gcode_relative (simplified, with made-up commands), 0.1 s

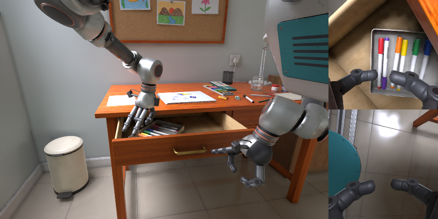R 273 72 638, 15 30 -94, 95 22 22, 22, tips 0 -21 129, 23 103 129, 0 19 130, -23 103 129. L 545 343 713, 3 14 -99, 76 -64 -7, 16, tips 0 18 129, 23 -95 136, 0 -16 131, -23 -94 136. Base. Camera -137 375 1013, 93 -16 -32, -17 -99 0

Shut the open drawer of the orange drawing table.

T1 G91 G1 X0.0 Y0.0 Z0.0 A0.0 B0.0 C0.0 S22.5
T2 G91 G1 X-1.8 Y2.6 Z23.4 A0.0 B0.0 C0.0 S16.7
T2 M100 (index) 0.0 -1.0 -1.5
T2 M100 (ring) 0.0 -1.7 -1.5
